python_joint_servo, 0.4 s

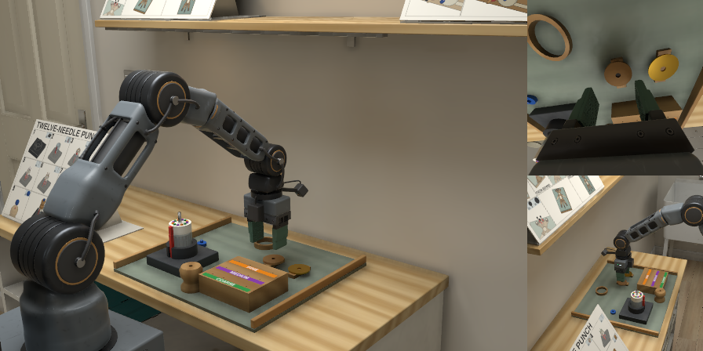R joints 5 39 89 0 53 1, 572 -44 922, 0 0 -100, -9 -100 0, 58. Torso joints 499. Camera -499 -845 1464, 77 58 -28, 59 -80 -3
arm.servo_j([0.085, 0.676, 1.545, -0.002, 0.919, 0.009])
arm.gripper.move(0.058)
torso.move(0.499)

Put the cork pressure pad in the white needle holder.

arm.servo_j([0.100, 0.724, 1.520, -0.006, 0.890, -0.003])
